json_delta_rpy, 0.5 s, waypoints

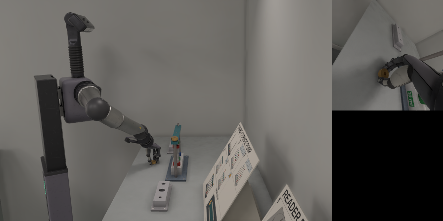R 331 -245 14, 0 0 -100, 86 51 0, 21, tips 13 22 105, 20 56 105, 5 56 105, -8 34 52. Base. Camera -210 -1712 604, 38 90 -21, 92 -40 -4

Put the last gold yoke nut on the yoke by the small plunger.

{"arm": {"position": {"x": 1.8, "y": -0.4, "z": 16.6}, "rotation": {"roll": 0.1, "pitch": 0.0, "yaw": 0.5}, "grip": 0.08, "thumb": {"thumb_x": 1.0, "thumb_y": 11.0, "thumb_z": -3.0}, "index": {"index_x": -0.7, "index_y": -5.4, "index_z": -1.1}, "middle": {"middle_x": -0.2, "middle_y": -5.6, "middle_z": -1.8}, "ring": {"ring_x": 0.0, "ring_y": 0.0, "ring_z": -4.1}}, "base": {"forward": -0.1, "left": 0.0, "turn_left": 0.0}}
